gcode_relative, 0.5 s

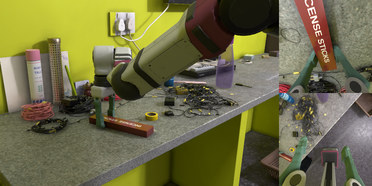R 620 -51 300, 22 12 -97, -31 -93 -18, 100. L 426 504 16, 0 0 -100, -88 47 0, 43. Camera -392 372 355, 96 3 -29, 3 -100 0

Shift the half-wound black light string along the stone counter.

T1 G91 G1 X0.0 Y-0.2 Z0.0
T2 G91 G1 X0.5 Y0.2 Z0.1 A0.1 B-0.1 C-0.1 S59.9
